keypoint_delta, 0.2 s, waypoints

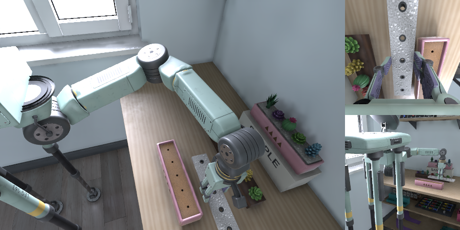R 153 571 200, 0 100 0, -96 0 -26, 54. Base. Camera 1423, 3 75 66, 100 -4 0

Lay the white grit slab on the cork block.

R470471520492500499508500501 B500500500
